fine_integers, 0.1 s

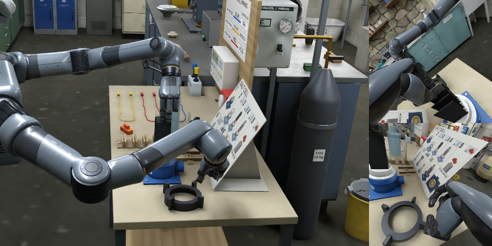R 640 -275 962, -21 30 -93, 82 57 0, 7, tips 17 30 107, 25 62 109, 6 44 75, -13 40 67. L 587 -50 1080, -4 -9 -99, 30 95 -10, 0, tips 16 -37 124, 24 -52 125, 6 -51 125, -14 -43 56. Camera 24 -1535 1744, 36 84 -39, 93 -37 6
63977,-27548,96173,-12957,-24766,-2424,701,1677,2954,10733,2538,6250,10859,560,4360,7474,-1310,4017,6654,58715,-4957,107951,-4759,-30730,1539,0,1645,-3704,12352,2392,-5217,12519,560,-5131,12486,-1353,-4250,5616

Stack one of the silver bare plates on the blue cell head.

63962,-27531,96188,-12958,-24767,-2424,695,1675,2897,10736,2535,6256,10856,560,4362,7485,-1332,4022,6571,58711,-4943,108036,-4761,-30738,1538,0,1645,-3604,12352,2392,-5417,12519,560,-5331,12486,-1334,-4213,5686
